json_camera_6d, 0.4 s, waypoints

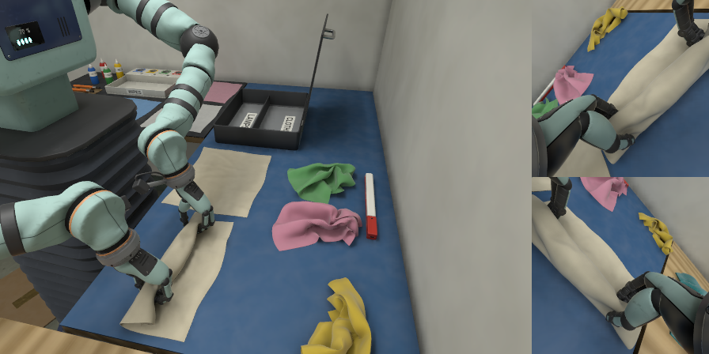R -211 209 570, -28 74 61, 93 36 -1, 16, tips 13 25 105, 17 53 105, 4 54 105. L -168 111 710, -29 74 61, -93 -37 1, 18, tips 13 -25 105, 18 -55 105, 4 -56 105. Base. Camera 527, 0 -81 -58
{"right": {"position": [-0.211, 0.209, 0.570], "rotation": [0.234, -0.569, 0.789, 0.931, 0.364, -0.013], "gripper": 0.016, "thumb": [0.013, 0.025, 0.105], "index": [0.017, 0.053, 0.105], "middle": [0.004, 0.054, 0.105]}, "left": {"position": [-0.168, 0.111, 0.710], "rotation": [-0.237, 0.560, -0.794, -0.927, -0.374, 0.013], "gripper": 0.018, "thumb": [0.013, -0.025, 0.105], "index": [0.018, -0.055, 0.105], "middle": [0.004, -0.056, 0.105]}, "base": [0.000, 0.000, 0.000]}

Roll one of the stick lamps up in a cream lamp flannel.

{"right": {"position": [-0.210, 0.209, 0.569], "rotation": [0.234, -0.564, 0.792, 0.876, 0.476, 0.080], "gripper": 0.002, "thumb": [0.014, 0.041, 0.100], "index": [0.017, 0.043, 0.102], "middle": [0.004, 0.049, 0.104]}, "left": {"position": [-0.167, 0.108, 0.709], "rotation": [-0.231, 0.560, -0.795, -0.873, -0.480, -0.084], "gripper": 0.002, "thumb": [0.014, -0.041, 0.100], "index": [0.017, -0.045, 0.102], "middle": [0.004, -0.050, 0.103]}, "base": [0.000, 0.000, 0.000]}
